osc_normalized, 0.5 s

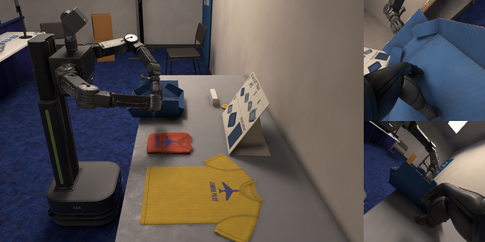R 507 -254 79, 0 37 -93, -1 93 37, 31, tips 12 18 104, 18 62 105, 4 62 105, -11 63 102, -23 65 92. L 494 55 13, 1 -3 -100, -18 98 -3, 81, tips 13 9 102, 18 -89 104, 3 -90 105, -10 -90 102, -23 -88 86. Base. Camera 628 -1746 808, 2 89 -46, 100 -2 1

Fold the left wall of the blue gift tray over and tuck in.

[0.002, 0.060, 0.223, 0.320, 0.007, 0.000, 0.17, 0.000, 0.000, 0.000, 0.000, 0.000, 0.000, 0.000, 0.000, 0.000, 0.000, 0.000, 0.000, 0.000, 0.000, 0.000, 0.000, -0.002, 0.000, 0.000, 0.000, 0.000, -0.76, 0.000, 0.000, 0.000, 0.000, 0.000, 0.000, 0.000, 0.000, 0.000, 0.000, 0.000, 0.000, 0.000, 0.000, 0.000, 0.000, 0.000, 0.000]
